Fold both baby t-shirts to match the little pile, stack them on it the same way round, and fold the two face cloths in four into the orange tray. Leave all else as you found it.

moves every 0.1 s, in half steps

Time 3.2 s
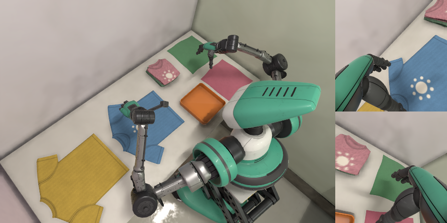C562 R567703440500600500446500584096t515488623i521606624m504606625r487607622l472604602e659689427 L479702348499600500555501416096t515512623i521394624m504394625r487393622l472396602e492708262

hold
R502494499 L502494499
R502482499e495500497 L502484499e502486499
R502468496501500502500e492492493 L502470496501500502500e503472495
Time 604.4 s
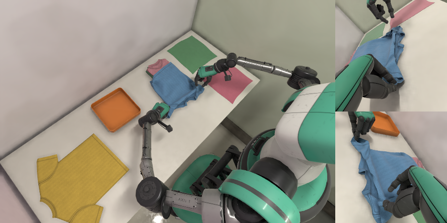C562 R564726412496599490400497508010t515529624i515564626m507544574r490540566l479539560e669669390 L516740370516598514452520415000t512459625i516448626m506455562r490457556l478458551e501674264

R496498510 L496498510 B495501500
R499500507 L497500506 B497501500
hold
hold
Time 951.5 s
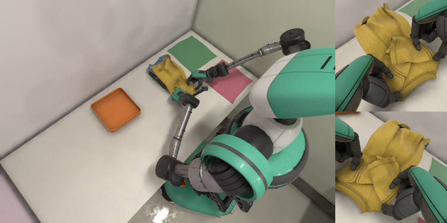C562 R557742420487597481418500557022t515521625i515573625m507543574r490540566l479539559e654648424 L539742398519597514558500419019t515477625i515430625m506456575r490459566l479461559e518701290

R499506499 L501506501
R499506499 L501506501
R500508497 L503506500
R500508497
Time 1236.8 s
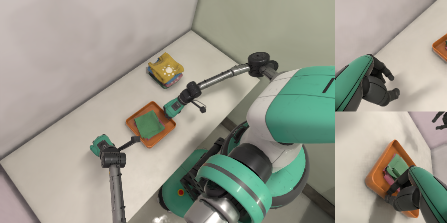C562 R523738366485598515428500431000t515541624i517553625m506545563r490543556l478542551e622669407 L453707312498600503565503424010t515471624i515435625m507457574r490460566l478461560e493638213

R544500498500498500500
R544500501e537484505
R544500501
R543500505
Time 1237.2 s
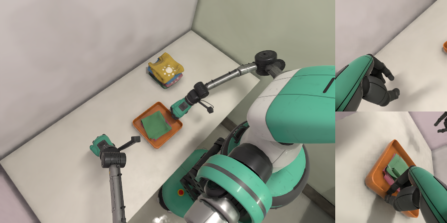C562 R532738366485598515428499430000t515541624i517553625m506545563r490543556l478542551e630667408 L453707312498600503565504424010t515471624i515435625m507457574r490460566l478461560e493638213

R540502505500498497500
R534500505
R525500502
R517500503500500500500
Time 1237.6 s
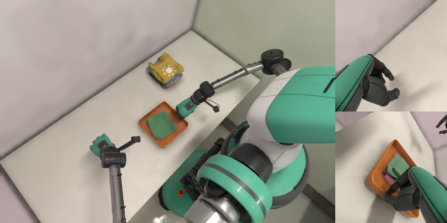C562 R539738367485598515429500430000t515541624i517553625m506545563r490543556l478542551e636665408 L453707312498600503565503424010t515471624i515435625m507457574r490460566l478461560e493638213

hold
R503500500
hold
hold
R507500501
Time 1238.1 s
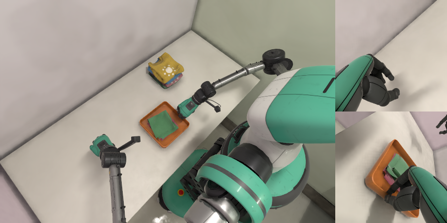C562 R540738367485598515429500430000t515541624i517553625m506545563r490543556l478542551e637664408 L453707312498600503565503424010t515471624i515435625m507457574r490460566l478461560e493638213

R516500504
R526500508
R533500509
R537500511
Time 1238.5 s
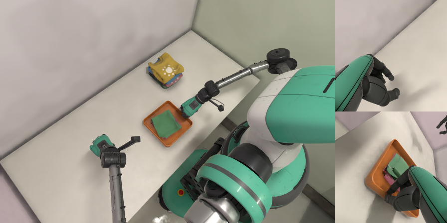C562 R545738369485598515429500430000t515541624i517553625m506545563r490543556l478542551e641663408 L453707312498600503565503424010t515471624i515435625m507457574r490460566l478461560e493638213

R538500512
R540500514
R540500514500498500500
R538500515
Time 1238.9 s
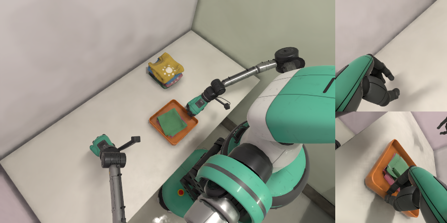C562 R553738372485598515429500429000t515541624i517553625m506545563r490543556l478542551e649659407 L453707312498600503565503424010t515471624i515435625m507457574r490460566l478461560e493638213

R537500516
R537502519
R537502519
R536500521
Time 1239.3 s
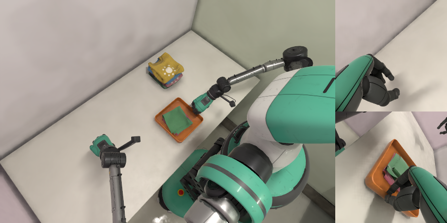C562 R560738375485598515429499429000t515541624i517553626m506545563r490543556l478542551e656655405 L453707312498600503565503424010t515471624i515435625m507457574r490460566l478461560e493638213

R536500521
R534500522
R534502522
R534502525
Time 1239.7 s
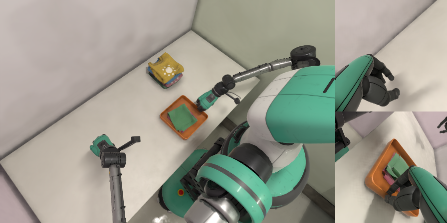C562 R567738380485598514430499429000t515541624i517553625m506545563r490543556l478542551e662651403 L453707312498600503565503424010t515471624i515435625m507457574r490460566l478461560e493638213

R534500525
R536500523
R534502522
R534502525
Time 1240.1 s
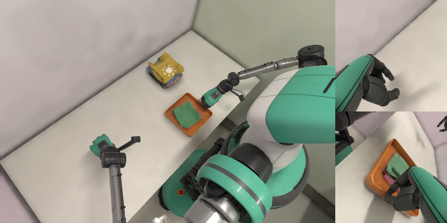C562 R574738385485598514430499429000t515542624i517553626m506545563r490543556l478542551e668648400 L453707312498600503565503424010t515471624i515435625m507457574r490460566l478461560e493638213

R533500526
R533500526501498499500
R533502526t505529485
R534502525
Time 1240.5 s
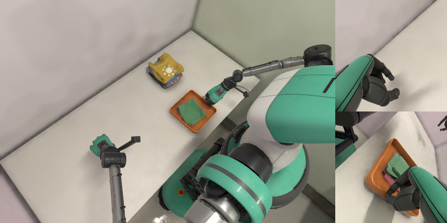C562 R581739390485598515430500428000t516542624i517553626m506545563r490543556l478542551e671644398 L453707312498600503565503424010t515471624i515435625m507457574r490460566l478461560e493638213

R534500525
R534502528
R533502529
R533500529
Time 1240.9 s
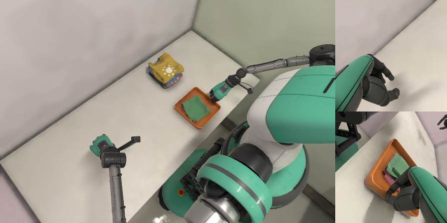C562 R587738396485598514430500428000t516542624i517553626m506545563r490543556l478542551e675641395 L453707312498600503565503424010t515471624i515435625m507457574r490460566l478461560e493638213

R532502528
R530502526
R527502524
R523502519
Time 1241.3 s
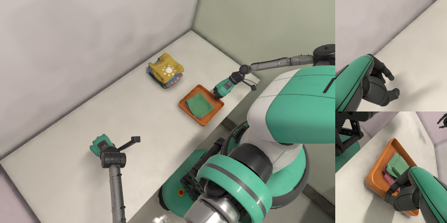C562 R593739401485598514430500428000t516542624i517553626m506545563r490543556l478542551e677639393 L453707312498600503565503424010t515471624i515435625m507457574r490460566l478461560e493638213

R516502515
R510502510
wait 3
Rt503515494i503484493
Rt499500500i500499500
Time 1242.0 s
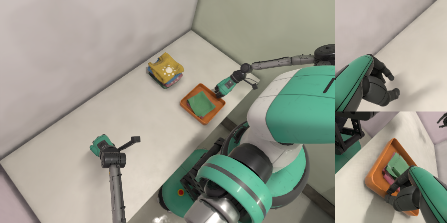C562 R594738403485598514430500428000t516541624i518553626m506545563r490543556l478542551e677638393 L453707312498600503565503424010t515471624i515435625m507457574r490460566l478461560e493638213

Rt500499500i499501500
Rt500499500i499501500
Rt500498499i499501499
Rt500498499i500502499
